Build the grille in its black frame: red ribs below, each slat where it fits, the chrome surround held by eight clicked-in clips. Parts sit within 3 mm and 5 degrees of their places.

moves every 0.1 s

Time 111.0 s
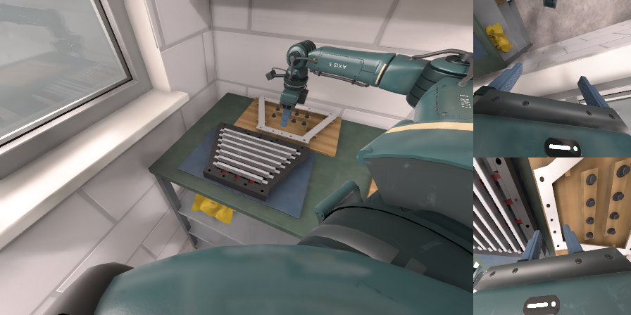C547 R543598384500600500544500590042e592536328 L405542274500600500418500443110e383500203 E465547

R499516502
R499531503
R500536503
R500530502
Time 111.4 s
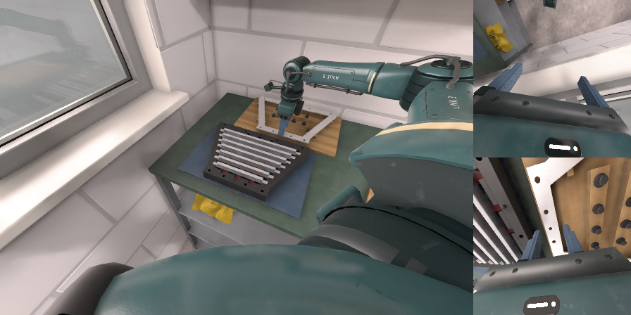C547 R543610385500600500544500590042e591538329 L405542274500600500418500443110e383500203 E465547

R499518500
hold
hold
hold
R501500500500500500460
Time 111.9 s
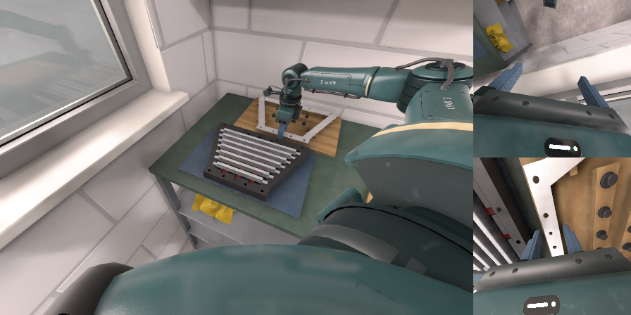C547 R543613385500600500544500590042e590540329 L405542274500600500418500443110e383500203 E465547

R500500500500500500460
R500500500500500500461
hold
hold
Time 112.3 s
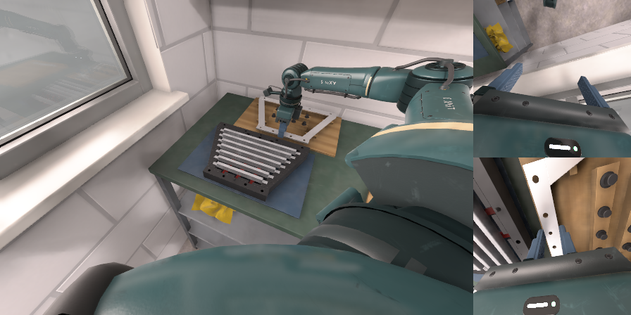C547 R543613385500600500544500590028e590540329 L405542274500600500418500443110e383500203 E465547

hold
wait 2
R500487500
R499474499
R495468495
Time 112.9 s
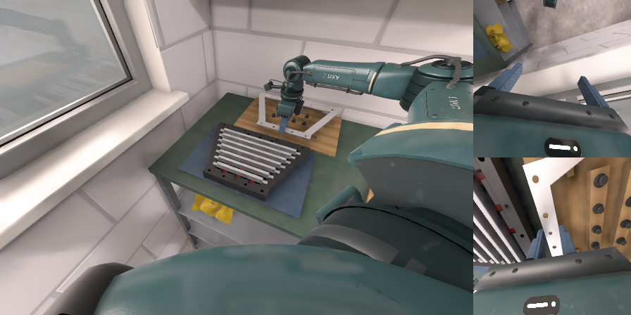C547 R543606384500600500544501590028e591539329 L405542274500600500418500443110e383500203 E465547

R490470488
R483480478
R476491471
R472498467e500496500 Le500500500
